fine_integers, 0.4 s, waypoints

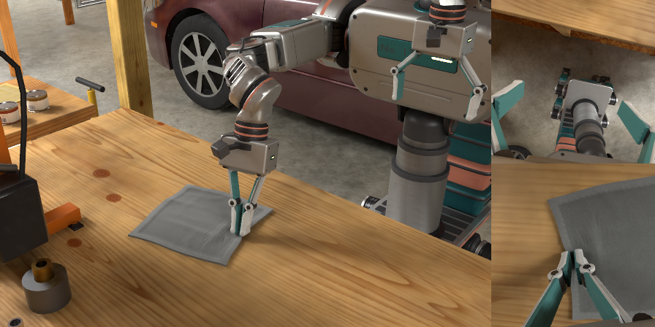R 748 -34 922, 25 7 -96, 27 -96 0, 7. L 386 161 1107, 0 0 -100, 0 -100 0, 144. Camera 1394 589 1552, -64 -60 -48, -68 73 -2
74778,-3376,92176,-30517,-4172,-4078,709,38639,16069,110707,31398,18,-14,14400

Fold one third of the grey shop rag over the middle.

74847,-3520,92083,-30518,-4164,-4065,207,38673,16055,110700,31401,19,-16,14400
